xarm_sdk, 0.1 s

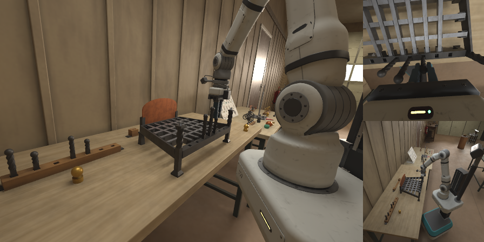R 199 -354 170, 0 -1 -100, -57 -82 0, 18. Base. Camera 339 382 329, 2 -97 -26, -100 -4 7
arm.set_servo_cartesian([198.7, -354.0, 170.4, 179.8, -0.2, -35.0])
arm.set_gripper_position(136)
base.move(0.0, 0.0, 0.0)

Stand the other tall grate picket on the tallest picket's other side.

arm.set_servo_cartesian([198.6, -353.9, 170.3, 179.8, -0.2, -35.0])
arm.set_gripper_position(244)
